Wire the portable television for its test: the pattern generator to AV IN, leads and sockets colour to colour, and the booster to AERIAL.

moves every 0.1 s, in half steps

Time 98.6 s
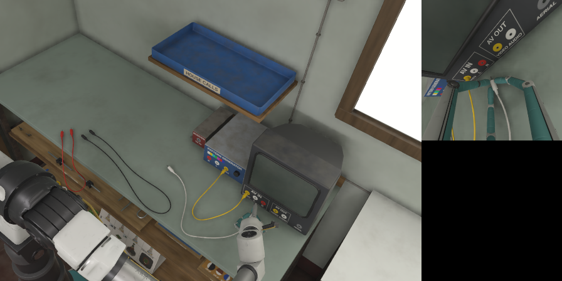C548 R566816446517563576486578439014t500488698i514506699m487505699e509733322

hold
R497496499
R497494499i500502500
R495486496m499501500
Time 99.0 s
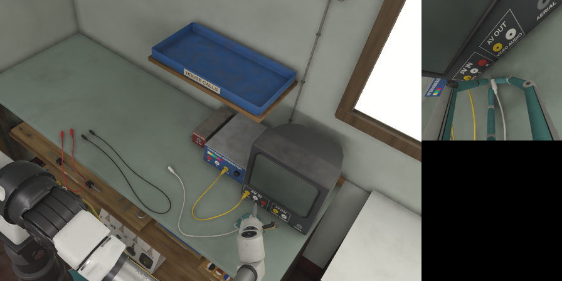C548 R566816446517563576486578439018t500486699i515507699m486506699e509733322

R494478492500502500500
R489472483500506500500t500499500
R482474475500512500500t500498500m500501500
R475478466500522500500
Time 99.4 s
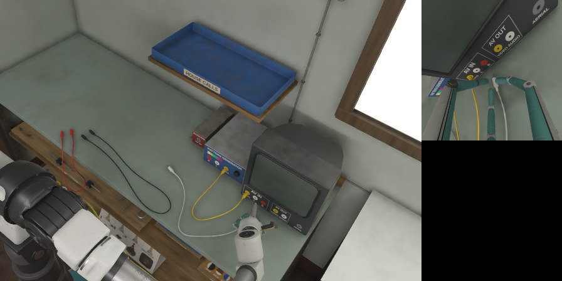C548 R564813443519563575484578439020t500485699i515508699m485507699e510727319

R469480462500528500500t500498501
R466482461500530500500
R467484463502528499500
R473486471502524499500
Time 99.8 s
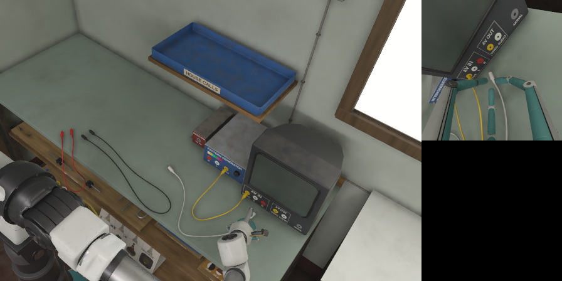C548 R560810436532563571474578443021t500482700i515508699m485508699e512713315

R478490480500518500500
R485494490
R493494495
R495498498499502498500
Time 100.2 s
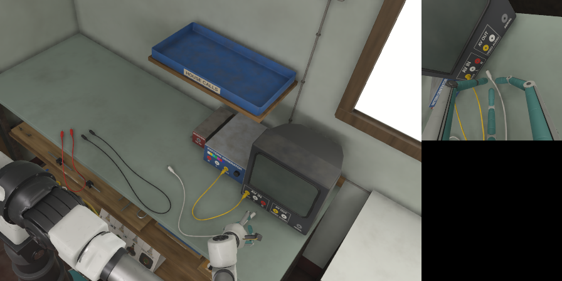C548 R558809432538563568469578445021t500482700i515508699m485508699e513709314

R496496502
hold
R497496504500500500500
hold
hold
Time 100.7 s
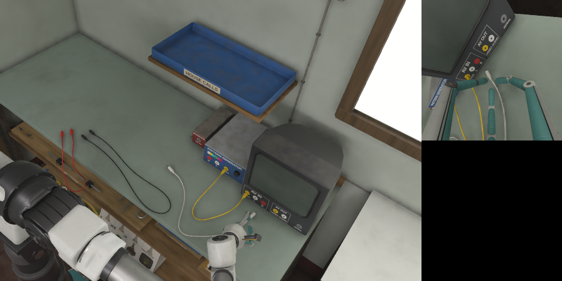C548 R558810432538563568469578445021t500482700i515508699m485508699e513709314

hold
hold
R496494505
R497494506
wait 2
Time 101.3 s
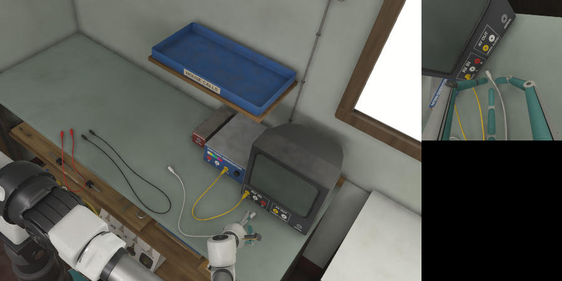C548 R558809433538563568469578445021t500482700i515508699m485508699e513709314

hold
R498498510504506498500
R500500518505510497500
R502504529509518495500
